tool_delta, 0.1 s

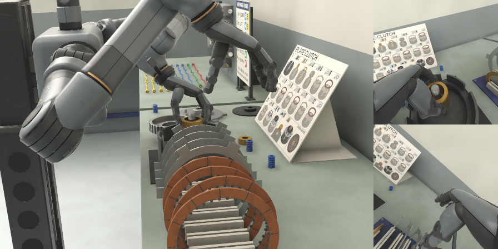R 94 203 916, 0 100 0, 99 0 14, 96, tips 17 -13 122, 29 106 124, 6 107 125, -18 107 121. L -1 369 1236, 6 91 -41, -99 0 -14, 53, tips 17 -13 124, 27 -82 125, 6 -83 125, -15 -75 121. Base. Camera 493, -1 29 96, 100 4 0

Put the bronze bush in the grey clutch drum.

R500499500 L498501503500499500485t505467492i498522496m500512498r500500500
